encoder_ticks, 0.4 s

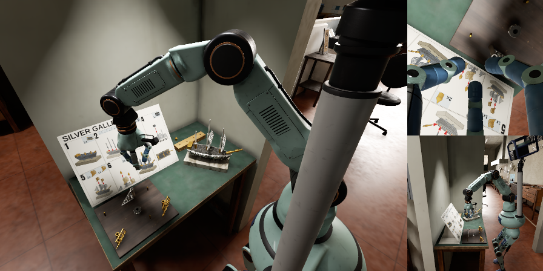R joints -32 32 85 -7 61 -58, 459 275 181, -4 -7 -100, -7 100 -7, 26, tips 0 -21 147, 18 11 147, -18 11 147. Torso joints 285. Base. Camera -75 465 705, 58 -56 -60, -67 -74 5
1687,2414,3017,1970,2737,1383,26,0,-21,147,18,11,147,-18,11,147,285,0,0,2048

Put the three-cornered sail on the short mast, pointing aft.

1650,2515,2986,1958,2649,1304,27,0,-21,147,19,10,147,-19,11,147,285,0,0,2048
